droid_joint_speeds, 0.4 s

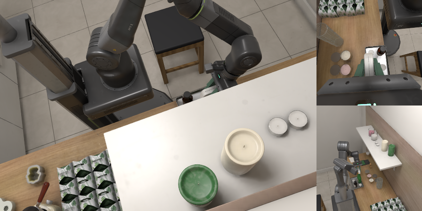R joints 24 41 92 -12 74 -18, 361 -256 204, -50 0 -86, 1 100 0, 24. Torso joints 487. Camera 186 -637 1112, -1 41 -91, 94 -31 -15

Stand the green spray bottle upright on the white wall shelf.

[-0.01, -0.21, -0.03, -0.02, 0.21, -0.09, 0.84, 0.000]
